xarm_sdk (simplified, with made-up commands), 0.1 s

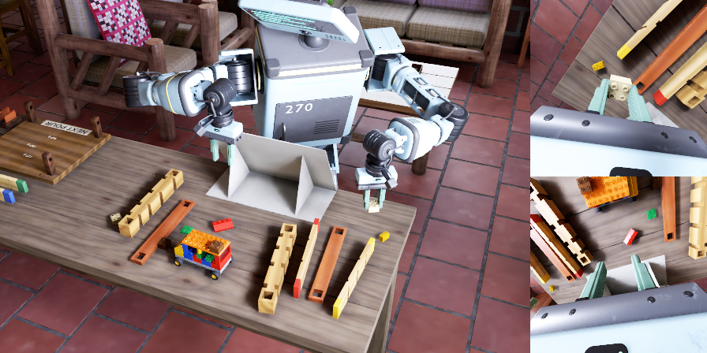R 383 -339 308, 1 -2 -100, -62 -78 1, 42. L 501 86 161, 1 0 -100, -8 -100 0, 31. Base. Camera 1785 -447 1244, -80 13 -58, 18 98 -2
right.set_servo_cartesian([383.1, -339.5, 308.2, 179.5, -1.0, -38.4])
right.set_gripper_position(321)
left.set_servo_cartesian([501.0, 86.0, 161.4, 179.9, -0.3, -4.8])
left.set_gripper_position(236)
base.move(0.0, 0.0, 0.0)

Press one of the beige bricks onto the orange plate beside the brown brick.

right.set_servo_cartesian([383.0, -339.5, 308.2, 179.5, -1.0, -38.4])
left.set_servo_cartesian([500.8, 86.1, 161.0, 179.9, -0.3, -4.9])
left.set_gripper_position(2)
